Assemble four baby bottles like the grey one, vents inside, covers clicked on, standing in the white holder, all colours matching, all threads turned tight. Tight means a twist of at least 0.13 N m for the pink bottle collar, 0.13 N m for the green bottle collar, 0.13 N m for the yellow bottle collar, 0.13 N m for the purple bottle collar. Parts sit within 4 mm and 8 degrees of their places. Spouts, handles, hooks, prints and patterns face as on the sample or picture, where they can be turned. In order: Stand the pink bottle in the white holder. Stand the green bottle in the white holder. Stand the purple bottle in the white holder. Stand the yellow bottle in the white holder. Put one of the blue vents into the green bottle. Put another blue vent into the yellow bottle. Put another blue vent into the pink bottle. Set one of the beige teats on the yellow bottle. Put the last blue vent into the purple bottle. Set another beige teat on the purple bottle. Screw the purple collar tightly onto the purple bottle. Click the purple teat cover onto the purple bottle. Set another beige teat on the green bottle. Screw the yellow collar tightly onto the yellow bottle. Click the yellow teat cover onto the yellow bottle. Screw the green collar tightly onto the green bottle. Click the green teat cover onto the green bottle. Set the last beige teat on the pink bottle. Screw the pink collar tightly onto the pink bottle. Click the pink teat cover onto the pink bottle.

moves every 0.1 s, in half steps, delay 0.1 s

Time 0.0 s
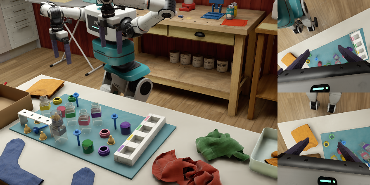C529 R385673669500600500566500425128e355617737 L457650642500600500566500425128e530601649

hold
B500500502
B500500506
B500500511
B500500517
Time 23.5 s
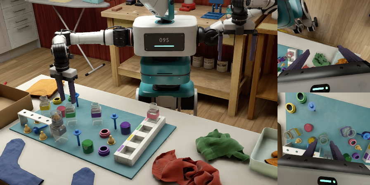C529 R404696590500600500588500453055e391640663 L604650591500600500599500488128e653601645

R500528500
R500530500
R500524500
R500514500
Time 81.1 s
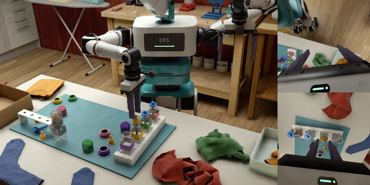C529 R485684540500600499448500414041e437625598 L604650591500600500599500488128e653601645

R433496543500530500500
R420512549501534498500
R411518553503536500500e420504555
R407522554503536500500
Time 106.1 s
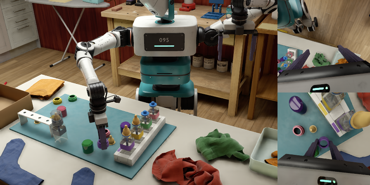C529 R450714529500600500530500405049e430636600 L604650591500600500599500488128e653601645

R515400495500468500500
R533406489502468501500
R550416482502468501500
R568430477500466500500
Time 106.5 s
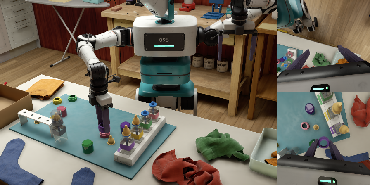C529 R455693527500600500552500415049e432627600 L604650591500600500599500488128e653601645

R578442472500468500500
R576458474500472500500
R571474477500474500500
R550498482499480502500
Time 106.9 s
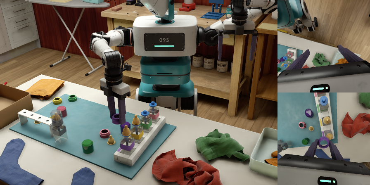C529 R473681521500600501572500431049e455623593 L604650591500600500599500488128e653601645

R529518488499486502500
R512518495498492499500
hold
hold
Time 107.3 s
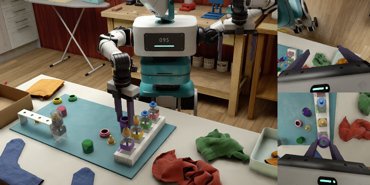C529 R477683520500600500577500436049e458625592 L604650591500600500599500488128e653601645

hold
R500524497
R498548499
R500556500
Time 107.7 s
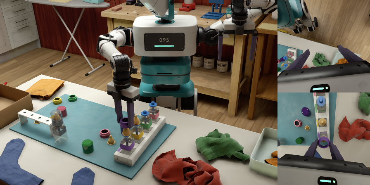C529 R477687520500600500577500436049e458626592 L604650591500600500599500488128e653601645

R500548500
R500534500
R498520499
R500514500
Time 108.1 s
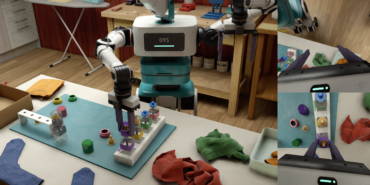C529 R477696520500600500577500436049e455630592 L604650591500600500599500488128e653601645

R500514500
R500514500
R500512500
hold
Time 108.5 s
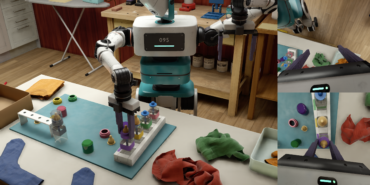C529 R477698520500600500577500436049e454632592 L604650591500600500599500488128e653601645

hold
hold
R500508500500542500500
R500508500500584500500
R500508500500600500500e503492500
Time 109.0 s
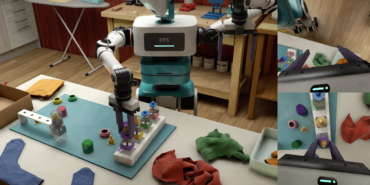C529 R477698520500600500568500427049e455632592 L604650591500600500599500488128e653601645

R500506500500602500500
R500506500500604500500
R500506500500602500500
R500506500500602500500
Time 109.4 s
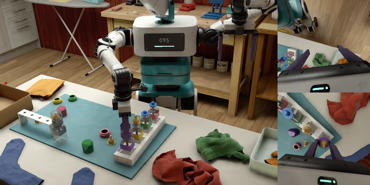C529 R477699520500600500499500400049e455630592 L604650591500600500599500488128e653601645

R500506500500602500500
R500506500500602500500
R500504500500604500500
R498504499500604500500
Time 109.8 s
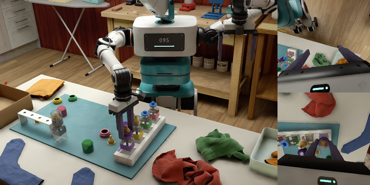C529 R477699520500600500424500435049e455630592 L604650591500600500599500488128e653601645

R498504499500602500500
R500504500500602500500
R500504500500602500500
R498504499502602501500
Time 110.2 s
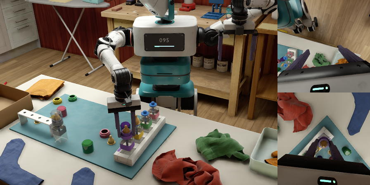C529 R477699520500600500400500497049e455629592 L604650591500600500599500488128e653601645

R498504499502604501500
R500504500500604500500
R500504500500602500500
R500504500500602500500
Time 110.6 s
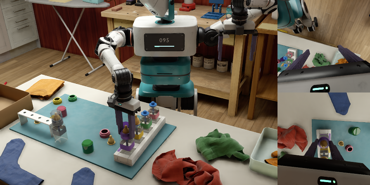C529 R478699520500600500426500568049e456629592 L604650591500600500599500488128e653601645

R500504500502602501500
R497504500500602500500e506490500
R499504502500602500500
R499504502500602500500
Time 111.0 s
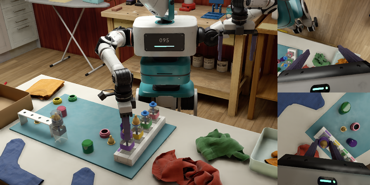C529 R478699520500600500494500600049e456628592 L604650591500600500599500488128e653601645

R500504500502602501500
R500504500503602500500
R499504502500596500512
R499504502500560500500
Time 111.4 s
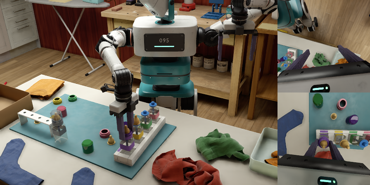C529 R477699520500600500565500576049e458627592 L604650591500600500599500488128e653601645

hold
hold
R502498501500494500500
R502498501500458500500
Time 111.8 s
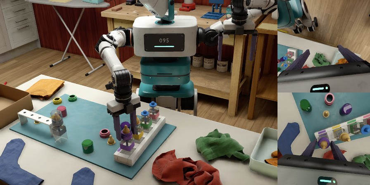C529 R477700520500600500582500557061e457627592 L604650591500600500599500488128e653601645

R500498500500418500500
R498500499500400500500
R498500499500398500500
R500500500500398500500
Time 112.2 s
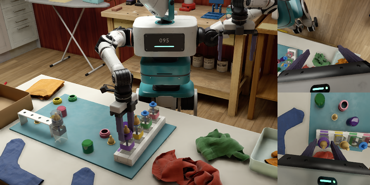C529 R477699520500600500544500590061e457627592 L604650591500600500599500488128e653601645

R502500501500398500500
R500502500500398500500
R501502498500398500500
R501500498500398500500
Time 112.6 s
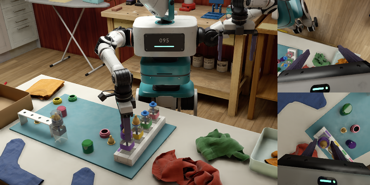C529 R477700520500600500469500595061e456628592 L604650591500600500599500488128e653601645

R500498500500396500500
R500500500500396500500
R500502500500398500500
R500500500500398500500
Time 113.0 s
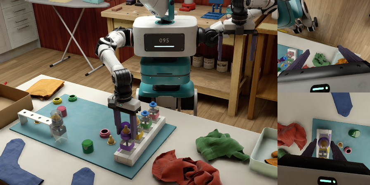C529 R477699520500600500411500545061e456630592 L604650591500600500599500488128e653601645

R500500500500398500500
R498500499500398500500e497498503
R500500500500398500500
R500498500500398500500
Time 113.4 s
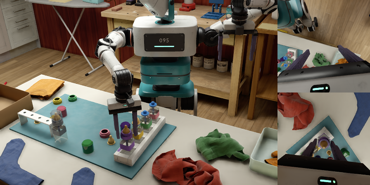C529 R477700520500600500405500470061e456630592 L604650591500600500599500488128e653601645

R500500500500398500500
R498500499500398500500
R500500500501398498500
R500502500501398498500
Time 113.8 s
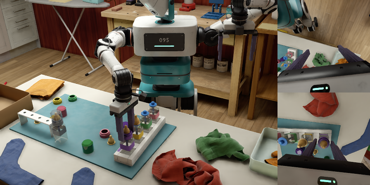C529 R477699520500600500453500412061e455631592 L604650591500600500599500488128e653601645

R502502501500396500500
R500500500500396500500
R500498500500398500500
R500500500500398500500
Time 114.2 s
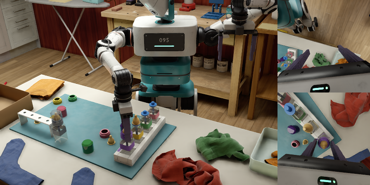C529 R477700520500600500528500404061e455632592 L604650591500600500599500488128e653601645

R500500500500398500500
R500500500500398500500
R500500500500398500500
R499500502500398500500
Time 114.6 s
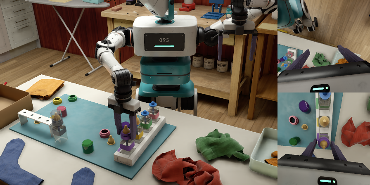C529 R477699520500600500587500451061e455633591 L604650591500600500599500488128e653601645

R500500500500404500500
R500502500500440500500
hold
R500500500500498500500
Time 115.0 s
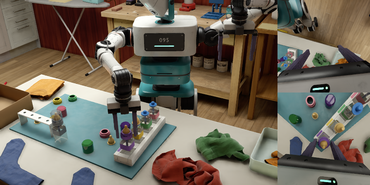C529 R477700520500600500599500513061e455633591 L604650591500600500599500488128e653601645

R500500500500500500485
hold
hold
hold
hold
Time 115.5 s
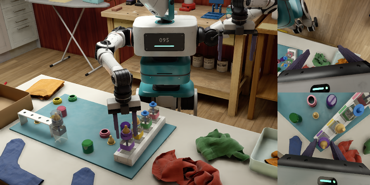C529 R477700520500600500599500514050e454633591 L604650591500600500599500488128e653601645

hold
R500500500500508500500
R500500500500544500500e504490498
R500500500500586500500
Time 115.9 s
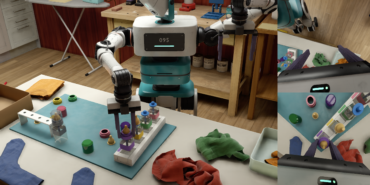C529 R477700520500600500600500508049e454633591 L604650591500600500599500488128e653601645

R500500500500604500500
R500500500500608500500
R500500500500608500500
R500500500500608500500
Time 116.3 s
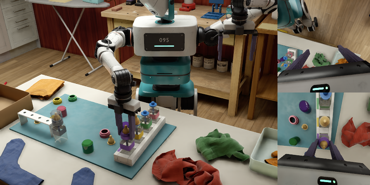C529 R477700520500600500576500436049e455632592 L604650591500600500599500488128e653601645

R500500500500608500500
R500500500500608500500
R500500500500608500500
R500502500500608500500
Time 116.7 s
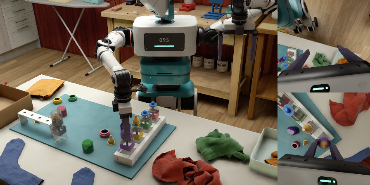C529 R477700520500600500505500400049e455631592 L604650591500600500599500488128e653601645

R500502500500608500500
R500502500500608500500
R498502499500608500500
R498502499500608500500
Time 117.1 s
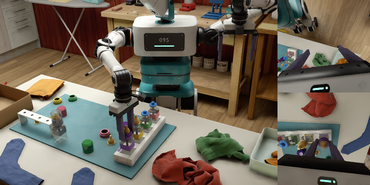C529 R477700520500600500431500428049e455631592 L604650591500600500599500488128e653601645

R500502500500608500500
R500502500500608500500
R500502500500608500500
R500502500502608501500e510492501
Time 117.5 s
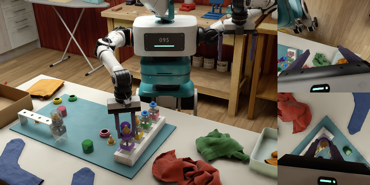C529 R477700520500600500400500501049e455630592 L604650591500600500599500488128e653601645

R500502500502608501500
R500502500500602500500
R500502500500564500500
hold
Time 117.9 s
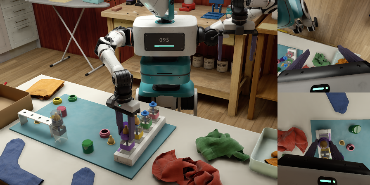C529 R477700520500600500428500570049e456629592 L604650591500600500599500488128e653601645

hold
R500502500500500500500
hold
R500502500500508500500
R500502500500546500500
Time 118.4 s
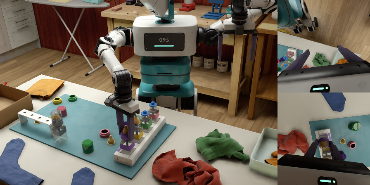C529 R477700520500600500431500573049e456629592 L604650591500600500599500488128e653601645

R500502500500586500500
R500502500500604500500
R500502500500604500500
R500502500500594500500
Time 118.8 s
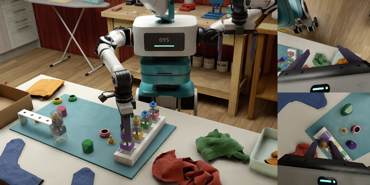C529 R478700520500600500485500599050e456628592 L604650591500600500599500488128e653601645

R498502499500582500500
R498502499500564500500
R500500500500546500500
R501500498500526500500
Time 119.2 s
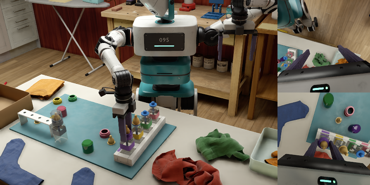C529 R477701520500600500536500593050e456628592 L604650591500600500599500488128e653601645

R501500498500512500495
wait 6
R498500499500506500513
hold
hold
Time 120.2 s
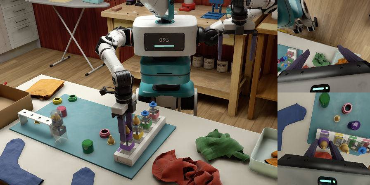C529 R477701520500600500542500591050e457628592 L604650591500600500599500488128e653601645

hold
hold
hold
R500486500
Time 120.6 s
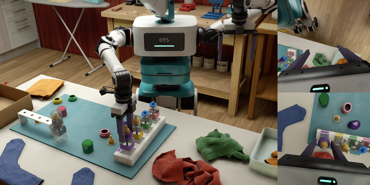C529 R477701520500600500544500590063e457628592 L604650591500600500599500488128e653601645

R497464503
R486440507
R471424512
R457420518
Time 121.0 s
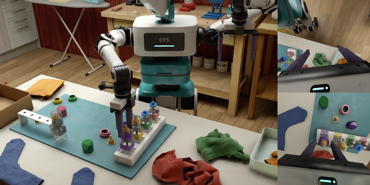C529 R476693520499600500544500590063e456624593 L604650591500600500599500488128e653601645

R444428525
R441442525e455458530
R449456522
R468472515
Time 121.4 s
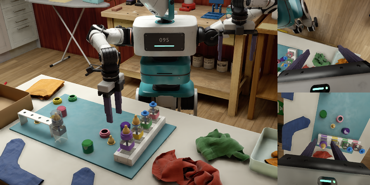C529 R465678525500600500544500590063e447615598 L604650591500600500599500488128e653601645

hold
R497498500
R500500500500500500500
hold
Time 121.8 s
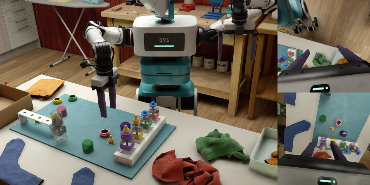C529 R461674527500600500544500590063e444612600 L604650591500600500599500488128e653601645

hold
R507514519500494500500
R514528544500488500500
R520542568500484500500
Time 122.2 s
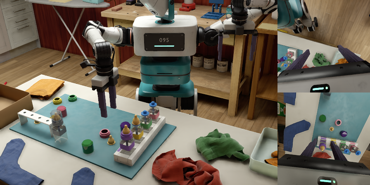C529 R462676530499600500541500591063e438611603 L604650591500600500599500488128e653601645

R524550582500480500500
R527554587501478498500
R529554589501478498500
R528558586501478498500
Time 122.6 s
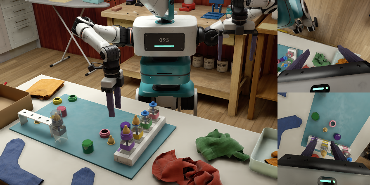C529 R467687547500600499527501596063e426609611 L604650591500600500599500488128e653601645

R527564582503478500500
R522576569503480500500
R515584553501480498500
R509576532501482498500e497522492
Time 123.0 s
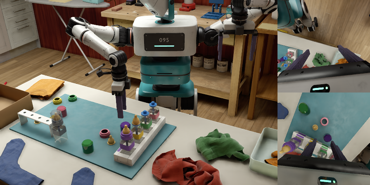C529 R472700562499600499514501599063e421611614 L604650591500600500599500488128e653601645

R504558514501488498500
R502532504500494500500
hold
hold
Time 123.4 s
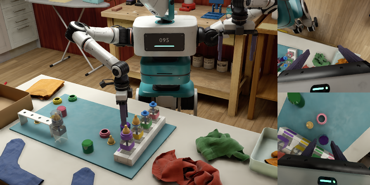C529 R473713567500600500504500600063e421615612 L604650591500600500599500488128e653601645

hold
hold
R500528500
R500556500
R500558500
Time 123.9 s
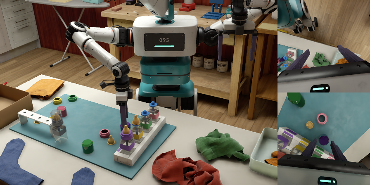C529 R473715567500600499504501600063e421616611 L604650591500600500599500488128e653601645

R501544498
R500524500
hold
hold
